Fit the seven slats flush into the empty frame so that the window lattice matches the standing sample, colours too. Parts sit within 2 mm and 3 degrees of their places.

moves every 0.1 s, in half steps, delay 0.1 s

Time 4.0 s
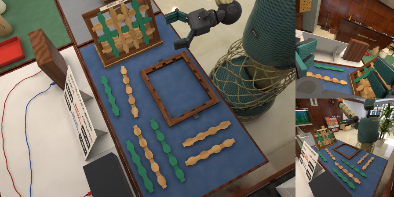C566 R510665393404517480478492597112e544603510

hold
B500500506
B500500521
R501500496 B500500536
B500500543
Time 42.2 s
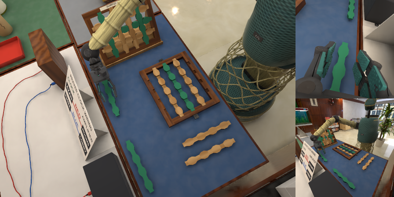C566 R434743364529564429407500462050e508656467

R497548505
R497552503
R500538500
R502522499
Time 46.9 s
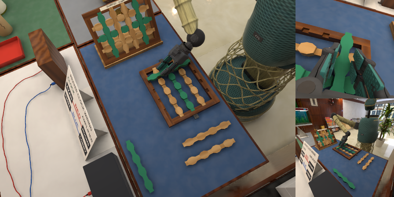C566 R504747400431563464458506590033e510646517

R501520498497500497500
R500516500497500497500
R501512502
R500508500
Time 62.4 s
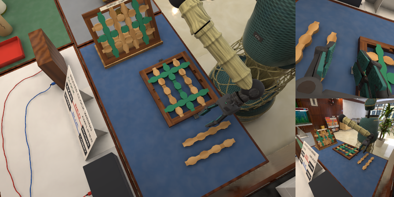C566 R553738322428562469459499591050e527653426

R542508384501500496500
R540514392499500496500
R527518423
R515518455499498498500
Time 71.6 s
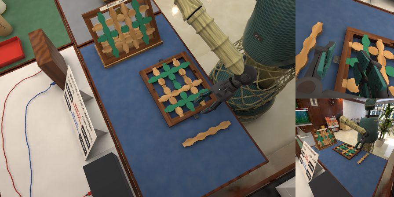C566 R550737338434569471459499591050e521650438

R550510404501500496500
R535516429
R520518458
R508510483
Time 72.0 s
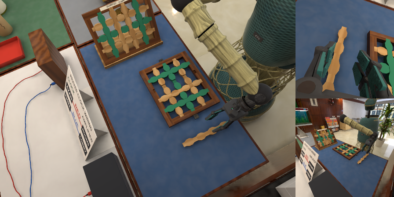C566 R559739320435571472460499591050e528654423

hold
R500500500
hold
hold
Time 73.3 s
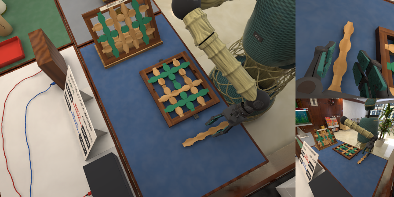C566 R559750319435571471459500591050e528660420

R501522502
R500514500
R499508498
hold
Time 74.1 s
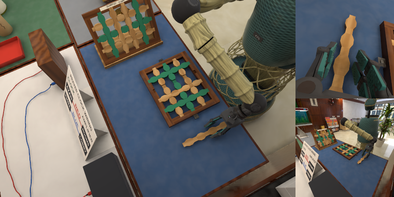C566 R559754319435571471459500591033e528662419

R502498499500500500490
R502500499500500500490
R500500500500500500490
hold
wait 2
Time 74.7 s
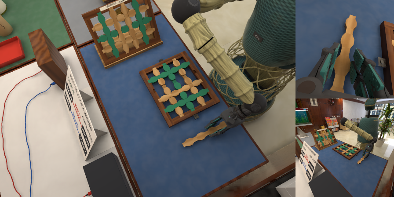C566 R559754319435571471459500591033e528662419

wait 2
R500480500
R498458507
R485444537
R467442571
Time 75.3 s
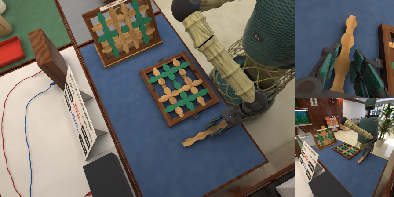C566 R559748320435571471459500591033e526657424

R452454595
R446470609
R445484614
R443488614500500500500
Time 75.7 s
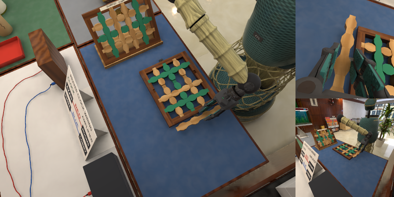C566 R549739341436570470458500591033e516650447

R443494616
R442500618498500499500
R443506616
R443512614498500499500
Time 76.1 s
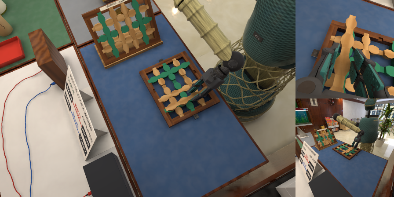C566 R537739366436570469458502591033e509649476

R446518609496500501500
R452526601496500501500
R467530571
R481530538499502498500
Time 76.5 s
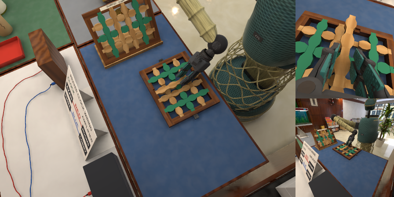C566 R527743389437569466457505590033e506654502

R493518514
hold
hold
hold
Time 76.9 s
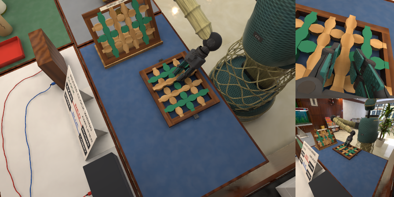C566 R525746393437570467458505591033e505655505

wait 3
R501500498
hold
hold
R500498500
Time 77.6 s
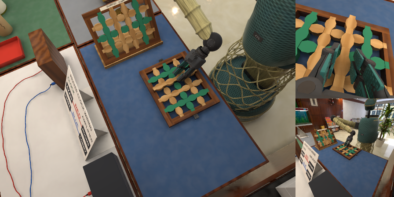C566 R525746392437570467458505591033e505655504

hold
R500504500
R500512500498500499500
R500518500497500497500
R500518500497500497500
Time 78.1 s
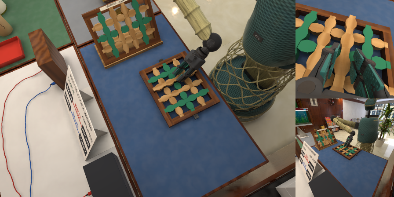C566 R525749392438570466458507591033e505657505

R502512499
R502508499498500499500
R500506500500500500500
R499504502502500501500
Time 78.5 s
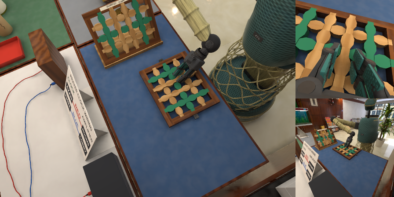C566 R525751392438571465458508590033e504659505

R498504501507500504500
R501508498512500505500
R503510497512500505500
R502506499507500504500
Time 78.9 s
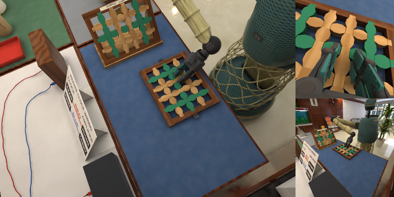C566 R525752392436571470458501591033e504657500

hold
hold
R500500500
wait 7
R500500500500500500517
hold
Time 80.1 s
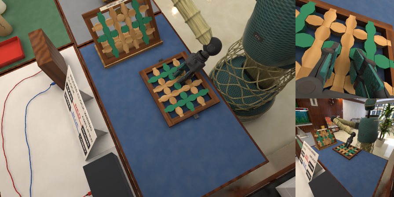C566 R525752392436571470458499591033e504657499

hold
hold
hold
hold
R502482499
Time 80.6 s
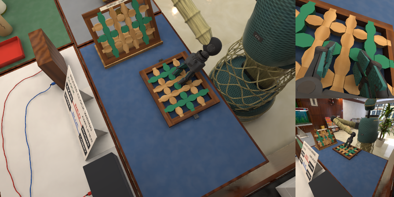C566 R525752392436571470458499591050e504657499

R502460499
R509428504
R521404509
R530392513
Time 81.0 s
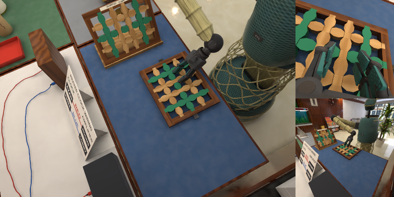C566 R527741393436571470458500591050e508648503

R533396514
R526422514
R517450508
R509478502
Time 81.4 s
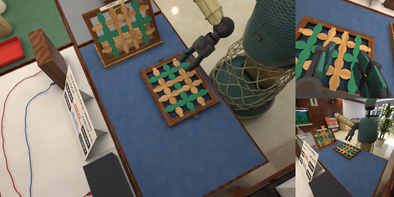C566 R533722395436570470457500590050e513637509

hold
R500500500
hold
hold
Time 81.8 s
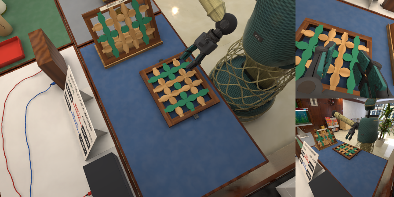C566 R533720396436571470458499591050e514636509

hold
hold
hold
hold
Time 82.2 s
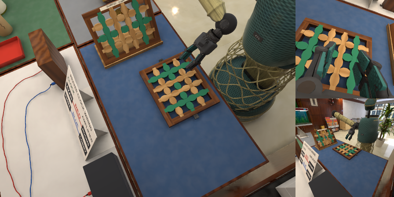C566 R533720396436571470458499591050e514636509

hold
hold
hold
hold
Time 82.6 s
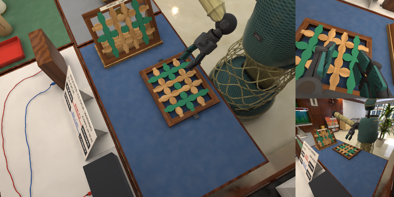C566 R533720396436571470458499591050e514636509

done
